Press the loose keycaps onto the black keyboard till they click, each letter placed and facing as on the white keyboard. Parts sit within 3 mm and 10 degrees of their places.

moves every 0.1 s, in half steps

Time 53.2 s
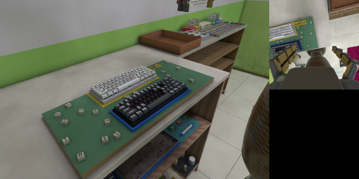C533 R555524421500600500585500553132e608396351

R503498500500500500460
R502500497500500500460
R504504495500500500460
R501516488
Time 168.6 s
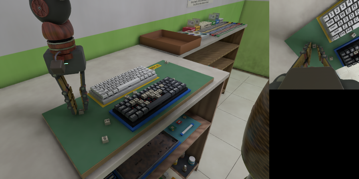C533 R452580352500600500598500520022e534444340

R503506500
R503504500
hold
R503496500
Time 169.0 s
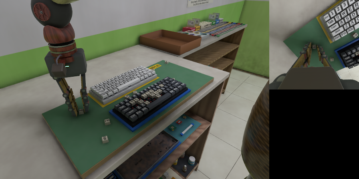C533 R452581352500600500598500520022e534445340

hold
hold
R503496500500500500491
hold
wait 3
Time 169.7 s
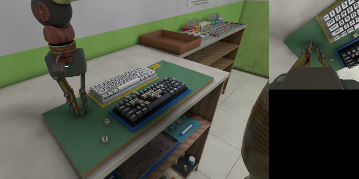C533 R452581352500600500598500520014e534445340

hold
hold
hold
R507488501500492500500
R516476500500482500500
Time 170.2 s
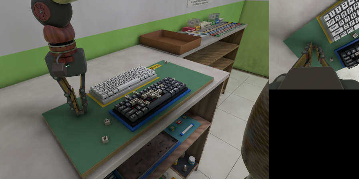C533 R452581352500600500597500522014e534444340

R534454502499462502500
R554442502500438500500
R573448504500422500500
R585468505500416500500
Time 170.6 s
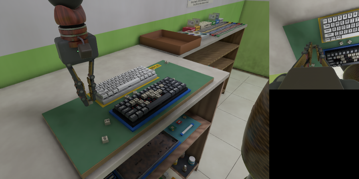C533 R463571352499600500580500561014e543433340

R591486507500412500500
R590494505501412498500
R590498505501412498500
R590498505501412498500
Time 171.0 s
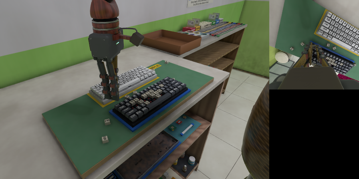C533 R482569354499600500525500597014e555423341

R592498506501412498500
R590496505501412498500
R582496506501414498500
R572498505501420498500
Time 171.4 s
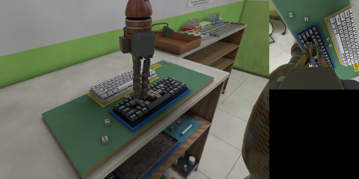C533 R499569355499600500468500595014e565417341

R549506503500440497500
R528512499500462497500
R513514500501482498500
R506512499
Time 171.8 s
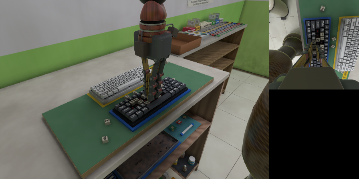C533 R508571355500600500434500575014e567416341

R504510498500500500500
R503508500
R504506501
R503504500
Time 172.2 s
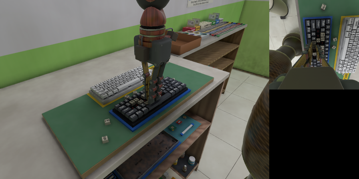C533 R508574356500600500433500574014e565418342

hold
hold
R501498498500500500503
hold
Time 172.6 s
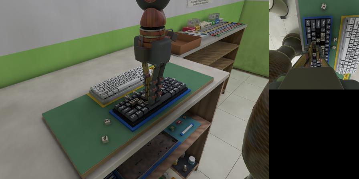C533 R508575356500600500433500574014e565418342

R503498500
hold
hold
hold
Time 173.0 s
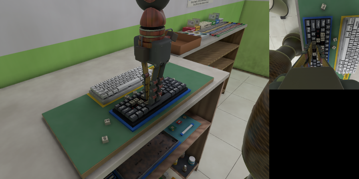C533 R508575356500600500433500574017e565418342

hold
hold
R504494498500500500483
R504492498
hold
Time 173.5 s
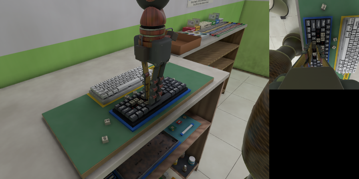C533 R508574355500600500433500574017e566417342

R504496501
hold
hold
hold
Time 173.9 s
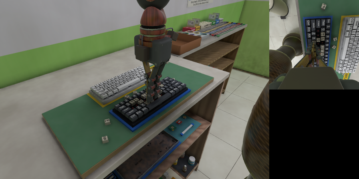C533 R508574356500600500433500574000e566417342

hold
hold
hold
R503508500
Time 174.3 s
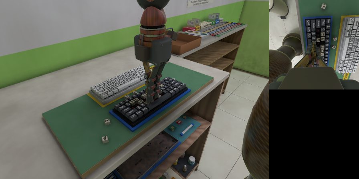C533 R508574356500600500433500574000e566417342

R503520500
R501524498
R501530498
R501532498
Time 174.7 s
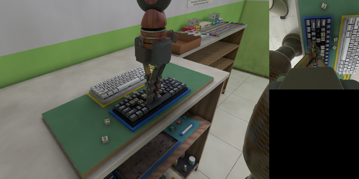C533 R508575356500600500433500574000e564419342

hold
hold
R503524500500500500516
R503512500
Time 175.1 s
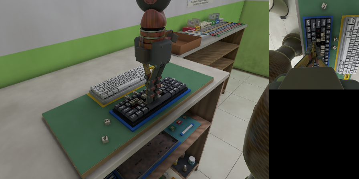C533 R508575356500600500433500574000e564419342

R501490498
R500466497502498501500
R493458487502486501500
R483468474500470503500
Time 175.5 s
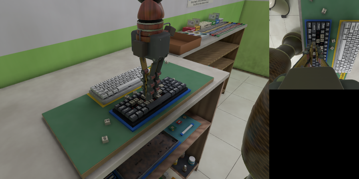C533 R506570354500600500428500569012e567416341

R462486455499454502500
R443494440500442500500
R432498431500436500500
R430496427500434500500
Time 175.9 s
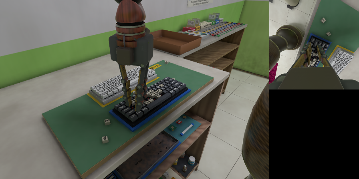C533 R495570343501600500407500537022e561418335

R430494425499434502500
R433496427499436502500
R442504437499440502500
R453512450499446502500
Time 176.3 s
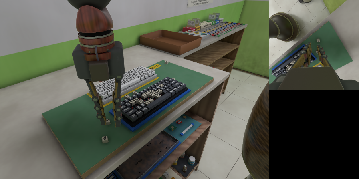C533 R479571326501600501401501484022e553424327

R471528469499464502500
R485540486499482502500
R499536494
R503522500
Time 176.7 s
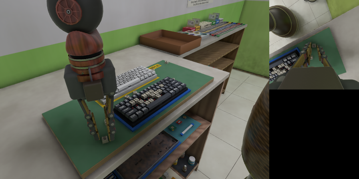C533 R475578323501600500404501471022e547430325

R504512501
R503508500499500502500
R503506500
R503504500
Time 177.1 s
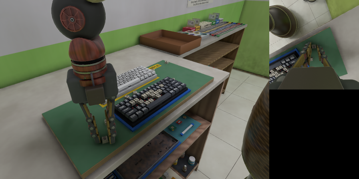C533 R475581323500600500404500471022e546432325

hold
hold
hold
R503496500502500501491
hold
